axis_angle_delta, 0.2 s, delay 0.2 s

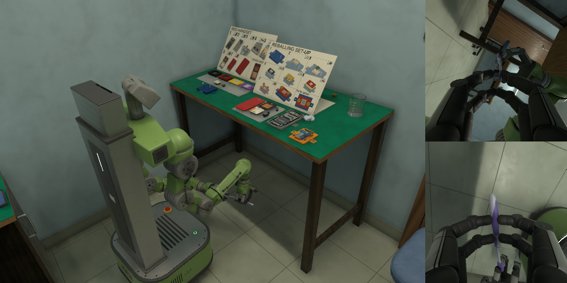R 456 -201 310, -1 1 -100, -97 -23 0, 5, tips 18 -12 130, 18 9 129, -18 11 131, -18 -10 130. L 406 -93 313, 22 -97 -1, 42 9 90, 8, tips 18 13 146, 18 -11 146, -18 -5 144, -18 6 144. Base. Camera -503 -1120 1585, 54 65 -54, 73 -68 -8

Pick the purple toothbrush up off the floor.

right position: 0.0 0.0 0.0; gripper: 0.5; thumb: 0.0 0.0 0.0; index: 0.0 0.0 0.0; middle: 0.0 -0.3 -0.1; ring: 0.0 0.1 -0.1
left position: 0.1 0.1 -0.3; rotation: 0.26 -0.97 0.00 10.3; gripper: 0.0; thumb: 0.0 -1.2 -0.5; index: 0.0 1.8 -0.8; middle: 0.0 1.2 -0.5; ring: 0.0 -1.2 -0.5
base: 0.0 0.0 0.0
